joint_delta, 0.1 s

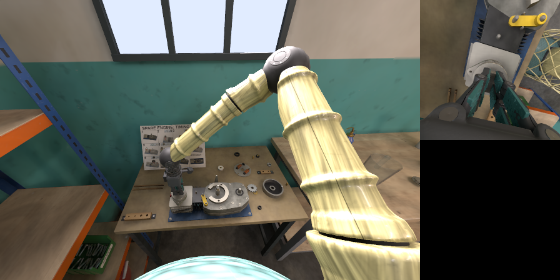R joints 118 5 51 115 -74 -48 5, 551 123 942, 0 0 -100, -100 2 0, 12. Torso joints 713. Camera 137 -7 1575, 79 -6 -61, -7 -100 0

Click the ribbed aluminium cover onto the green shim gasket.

R505503503501506498497489
